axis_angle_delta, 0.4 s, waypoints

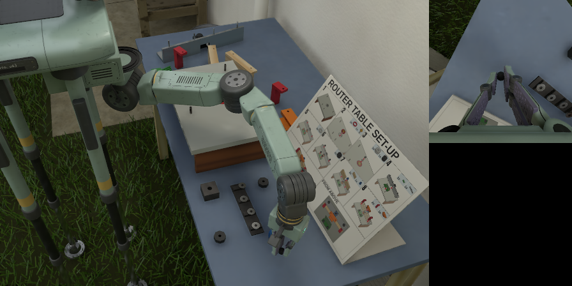R 530 -559 63, 0 -1 -100, -61 79 -1, 13. Base. Camera 187 -1051 1030, 21 67 -71, 96 -29 1

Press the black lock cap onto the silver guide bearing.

position: 0.5 13.7 4.9; rotation: 0.95 0.31 -0.02 0.4; gripper: 0.7
base: 0.0 0.0 0.0
